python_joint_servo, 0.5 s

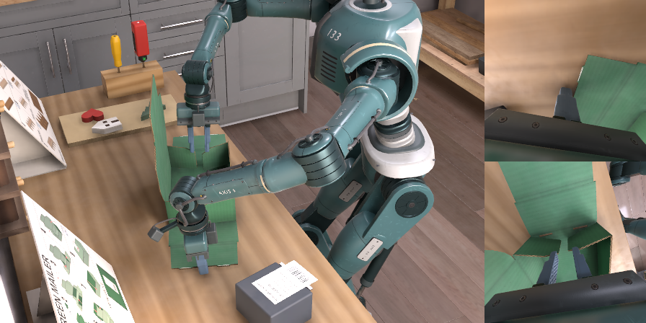R joints 90 16 -104 90 -89 68 -19, 458 6 878, 2 14 -99, -100 -4 -3, 29. L joints 88 62 -114 84 95 -70 23, 448 409 815, -11 -1 -99, 4 -100 0, 0. Torso joints 388. Base. Camera 377 1571 1877, -2 -83 -56, -100 4 -2
right.servo_j([1.566, 0.285, -1.813, 1.571, -1.556, 1.186, -0.331])
right.gripper.move(0.029)
left.servo_j([1.544, 1.081, -1.995, 1.470, 1.656, -1.221, 0.402])
left.gripper.move(0.000)
torso.move(0.388)
base.move(0.000, 0.000, 0.000)

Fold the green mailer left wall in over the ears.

right.servo_j([1.554, 0.282, -1.823, 1.562, -1.560, 1.182, -0.334])
right.gripper.move(0.030)
left.servo_j([1.532, 1.066, -1.992, 1.491, 1.636, -1.199, 0.442])
